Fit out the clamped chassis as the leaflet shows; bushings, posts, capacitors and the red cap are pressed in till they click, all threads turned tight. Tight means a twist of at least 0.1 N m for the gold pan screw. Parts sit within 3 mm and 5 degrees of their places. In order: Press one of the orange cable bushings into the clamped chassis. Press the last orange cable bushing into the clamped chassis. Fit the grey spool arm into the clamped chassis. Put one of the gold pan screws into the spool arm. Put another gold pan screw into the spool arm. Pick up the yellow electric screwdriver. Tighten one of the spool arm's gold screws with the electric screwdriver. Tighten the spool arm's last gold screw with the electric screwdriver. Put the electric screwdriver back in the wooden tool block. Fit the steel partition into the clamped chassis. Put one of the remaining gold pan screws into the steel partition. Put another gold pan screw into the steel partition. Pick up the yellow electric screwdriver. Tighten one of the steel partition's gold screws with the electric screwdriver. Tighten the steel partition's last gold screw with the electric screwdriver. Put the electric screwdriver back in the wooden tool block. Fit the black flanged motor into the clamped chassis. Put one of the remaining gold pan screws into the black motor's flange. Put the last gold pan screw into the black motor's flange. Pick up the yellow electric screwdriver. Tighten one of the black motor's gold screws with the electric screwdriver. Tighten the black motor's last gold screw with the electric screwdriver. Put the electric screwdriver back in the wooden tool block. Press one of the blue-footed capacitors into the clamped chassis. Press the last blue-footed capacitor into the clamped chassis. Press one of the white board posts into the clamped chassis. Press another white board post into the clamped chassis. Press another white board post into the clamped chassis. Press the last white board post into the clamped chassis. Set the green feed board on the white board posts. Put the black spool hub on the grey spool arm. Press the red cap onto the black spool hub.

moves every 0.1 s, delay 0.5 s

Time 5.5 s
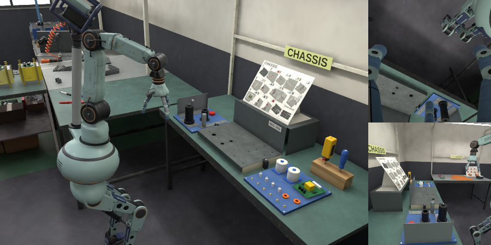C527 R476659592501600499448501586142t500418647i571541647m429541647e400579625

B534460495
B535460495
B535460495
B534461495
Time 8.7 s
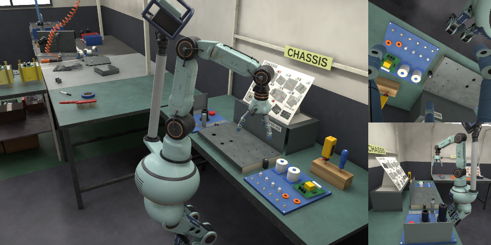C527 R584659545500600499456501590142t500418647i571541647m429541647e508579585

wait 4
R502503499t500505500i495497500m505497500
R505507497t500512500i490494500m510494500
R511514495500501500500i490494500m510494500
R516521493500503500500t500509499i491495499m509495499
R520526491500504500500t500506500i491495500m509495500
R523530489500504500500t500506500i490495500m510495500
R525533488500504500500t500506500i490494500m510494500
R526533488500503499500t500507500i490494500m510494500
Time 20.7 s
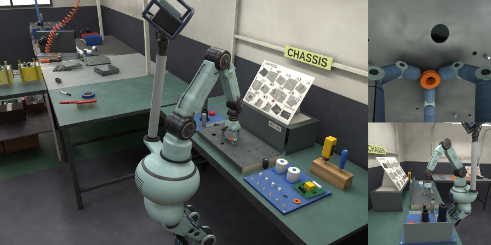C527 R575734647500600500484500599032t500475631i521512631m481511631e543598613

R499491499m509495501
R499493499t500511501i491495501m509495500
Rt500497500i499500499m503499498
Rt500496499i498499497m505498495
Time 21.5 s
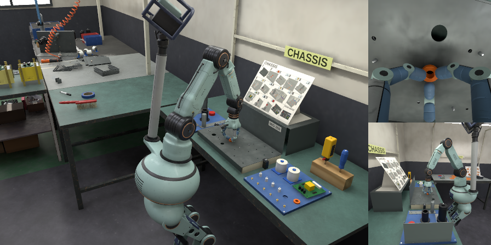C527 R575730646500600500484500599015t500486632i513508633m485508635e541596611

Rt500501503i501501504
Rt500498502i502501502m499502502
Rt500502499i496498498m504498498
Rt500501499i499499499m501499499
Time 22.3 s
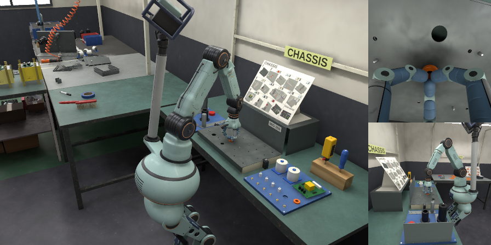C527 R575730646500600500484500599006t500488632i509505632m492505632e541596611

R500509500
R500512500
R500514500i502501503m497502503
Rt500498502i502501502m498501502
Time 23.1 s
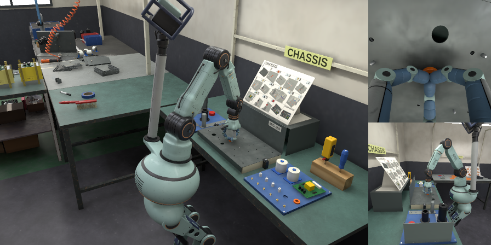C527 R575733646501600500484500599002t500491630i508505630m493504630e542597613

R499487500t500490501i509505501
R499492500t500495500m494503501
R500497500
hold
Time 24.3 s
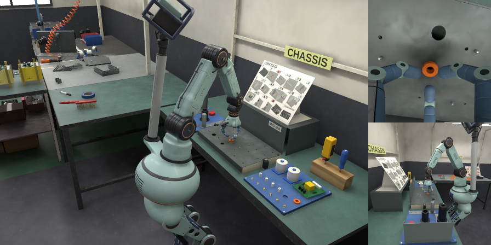C527 R575726646500600500484500599036t500474632i522513632m478513633e538593609

R522499452500495500500
R522501452499496500500
R523502452499496500500
R523503452499495500500
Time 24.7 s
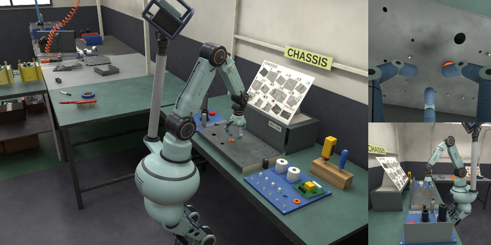C527 R583719628500600501478499598042t500471632i525515632m475514633e536589600

R522504452499495499500
R522503452499496499500
R523503452500496500500
R522503452500496500500
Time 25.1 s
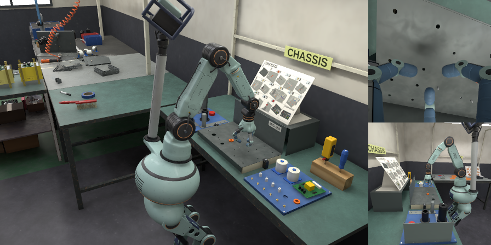C527 R592719610500600501472499596043t500471632i525515632m475514633e539589593

R523503452499496499500
R523502453499496499500
R522502452499495500500
R522502452499495500500
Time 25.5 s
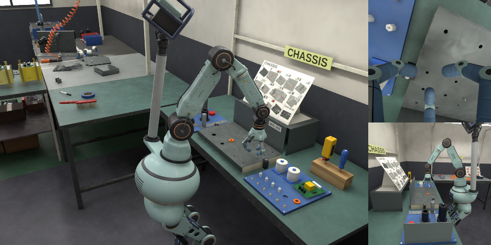C527 R603721586499600501465499594043t500471632i525515632m475514633e545591586

R522502452499496499500
R522502452499496499500
R522502452500496500500
R522503453500496500500
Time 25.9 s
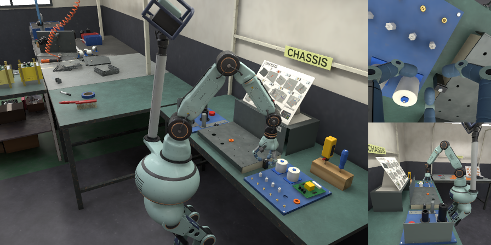C527 R612722565500600501459499591043t500471632i525515632m475514633e553596578

R523505452499496499500
R522508453499495499500
R520511455499495499500
R516517464500497500500
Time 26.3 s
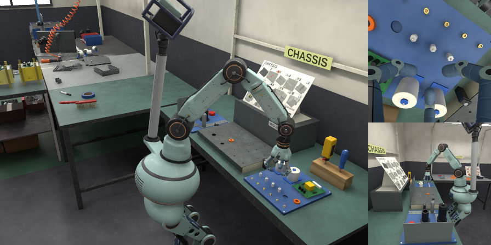C527 R622722544500600501453499588043t500471632i525515632m475514633e560602568

R512520474500498500500
R507519487499498499500
R502514496
R500508500
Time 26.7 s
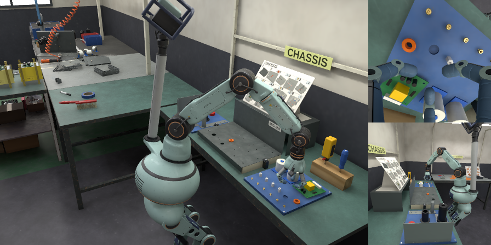C527 R631726524500600500447500585043t500471632i525515632m475514633e567612557

hold
hold
hold
R500503500
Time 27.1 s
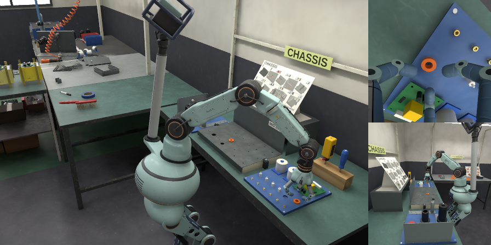C527 R633733519500600500445500584043t500471632i525515632m475514633e571619552

R500507499
R500509499
R500508499
R500508499
R500508499
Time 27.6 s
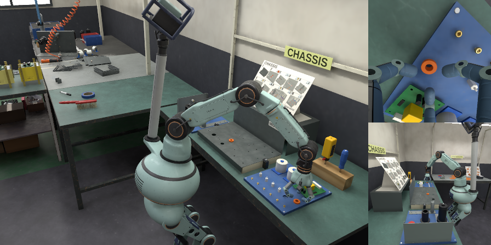C527 R633734519500600500445500584043t500471632i525515632m475514633e572620552

R500508499
R500506500
R500505500
R500504500
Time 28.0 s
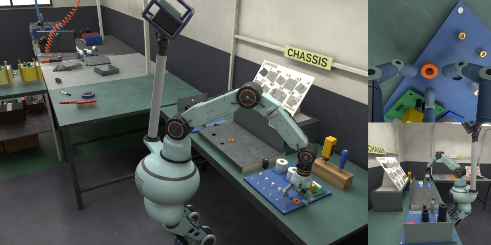C527 R633738518500600500445500584043t500471632i525515632m475514633e573622551

R500503500
hold
Rt500502500i496497500m504497500
Rm504498500
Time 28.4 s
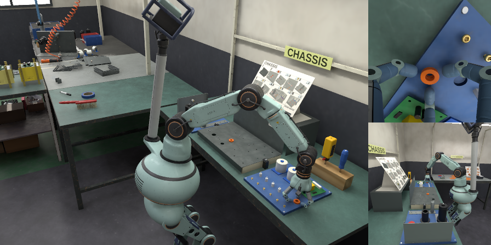C527 R633741518500600500445500584043t500471632i525515632m475514633e574624551

Rt500505500m504498500
Rt500505500i496498500m504498500
Ri496498500m504498500
Rt500503500m504498500
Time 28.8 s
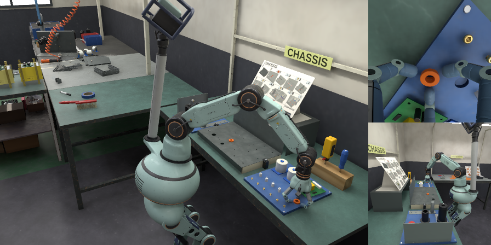C527 R633742518500600500445500584041t500471632i525514632m476514632e574624551

Rt500503500i496498500m504498500
Rt500503500i496498500m501499500
Rt500499500i499500500
Rt500501499i497498498m504498498
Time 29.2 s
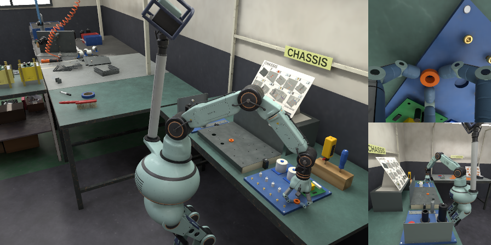C527 R633742518500600500445500584030t500476632i520511632m481511632e574624551

Rt500504497i493496495m508496495
Rt500506496i492495494m509495494
Rt500505497i492496495m508496495
hold
hold
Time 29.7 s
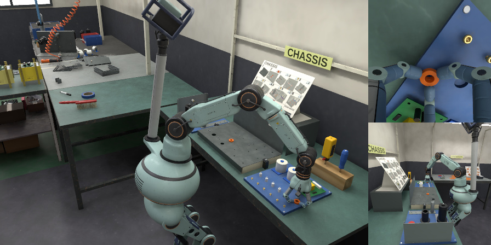C527 R633742518500600500445500584026t500477632i518510632m482510632e574624551

R500494500
R500487501
R497480505
R492477512
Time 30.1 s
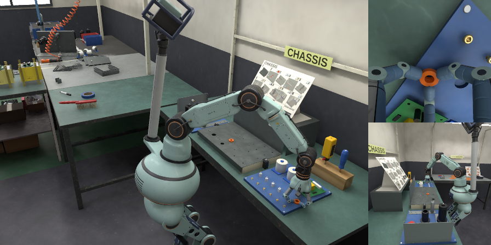C527 R633742518500600500445500584024t500479631i517510631m484509631e574624551

R484478525
R477482537
R473487545
R472492546
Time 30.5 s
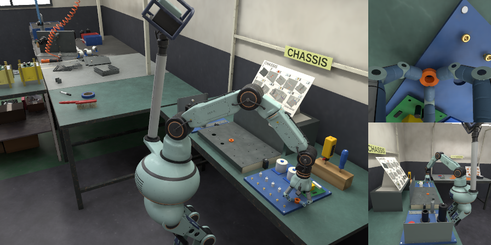C527 R633738519500600500445500584024t500479631i517510631m484509631e572621552

R472495546
R472496547
R472497547
R472497546
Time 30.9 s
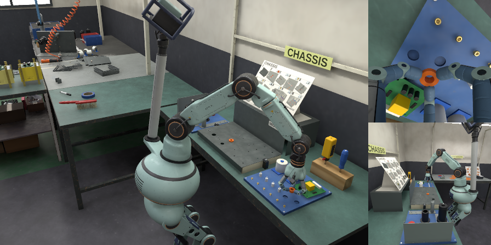C527 R624729534501600500445501584024t500479631i517510631m484509631e565608561

R472497546
R471496547
R471496547
R472495546
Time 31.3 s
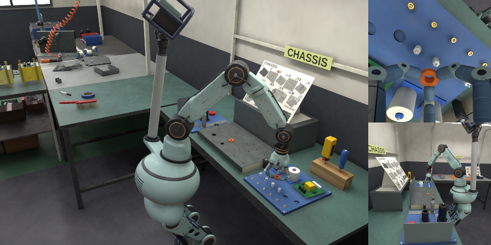C527 R613727551501600500445501584024t500479631i517510631m484509631e557599572

R472495547
R472494547500500501500
R473494546
R473494546
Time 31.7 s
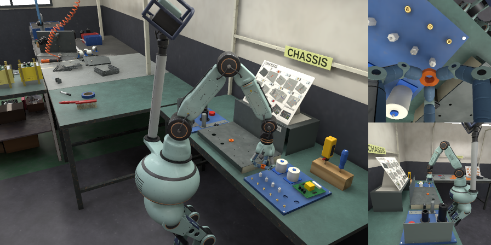C527 R601726572501600500445501584024t500479631i517510631m484509631e548593581

R472494546
R472495546
R472496547
R473498548
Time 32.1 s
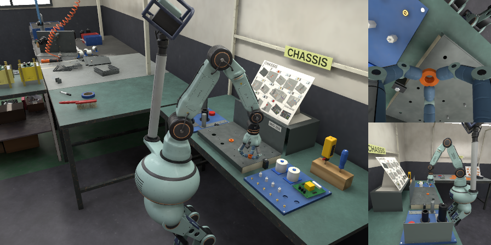C527 R588723592501600499445501584024t500479631i517510631m484509631e539588589

R473501546
R473505545
R477512539
R483517531
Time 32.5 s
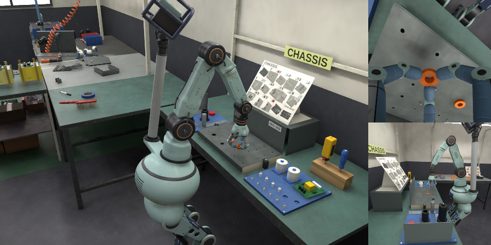C527 R576721613501600499445501584024t500479631i517510631m484509631e531586594

R491518518
R497515507
R500508501
hold
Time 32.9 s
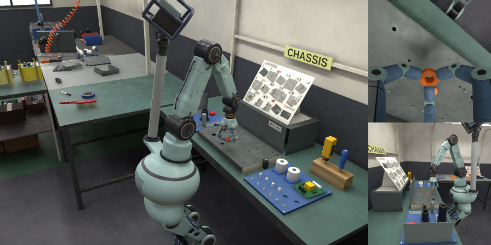C527 R563723634501600499445501584024t500479631i517510631m484509631e530587601

hold
R500504500
R500508501500500499500
R500509501
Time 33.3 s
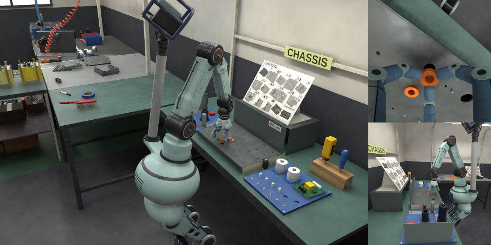C527 R560729639500600500445500584024t500479631i517510631m484509631e534590607

R500509501500500499500
R500508500
R500505500t500503499i494497498m506498497
R500502500t500501499i498499499m502499499
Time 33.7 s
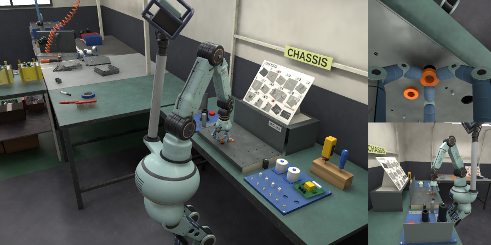C527 R560731639500600500445500584024t500479631i517510631m484509631e535591608

Rt500499500i501500500m499500500
Rt500497500i503502500m497502500
Rt500496500i503502500m497502500
hold
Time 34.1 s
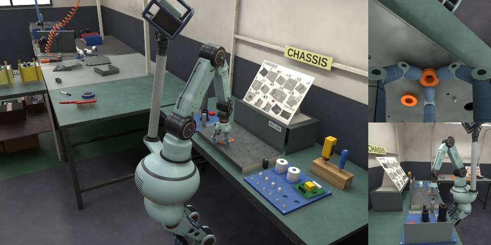C527 R560734639501600500445501584024t500479631i517510631m484509631e536593610

Rt500499500
Ri502501500
Ri502501501m498501501
R500497500
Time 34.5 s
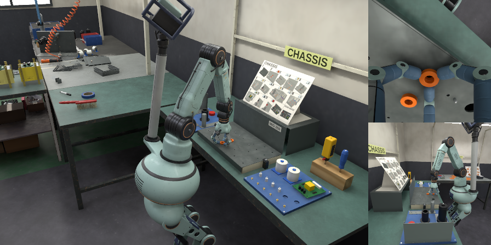C527 R560734639501600500445501584029t500476631i519511631m481510631e536593610

R500493499t500506502i497498502m503499502
R500491499t500512501i491495501m509495501
R500491499t500512501i490495501m510495501
R500495500t500502500i497499500m502499499
Rt500501496i499500497m504497494
Rt500503494i497498495m507494491
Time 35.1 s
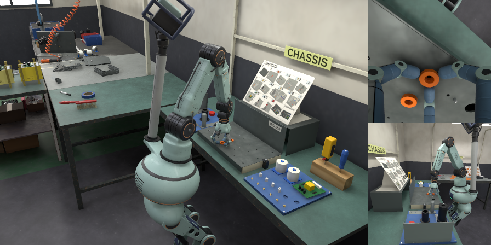C527 R560733639501600500446501584033t500475631i521512632m479511632e535592609

Rt500508495i491495494m511494493
Rt500507498i492495496m508495497
Rt500501503i500500504m499501505
Rt500500504i502501505m498501506
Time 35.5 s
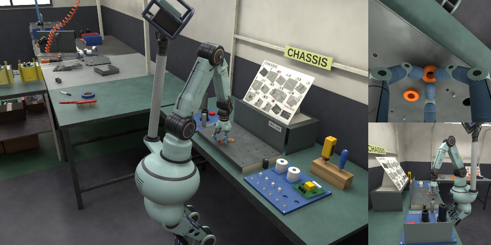C527 R561731639501600500446501584019t500482633i514508632m485509633e534591608

Rt500497503i503502504m497502504
Rt500502499i497498498m503499498
Rt500501499i499499499m501500499
R500502500t500504498i496497497m504498497
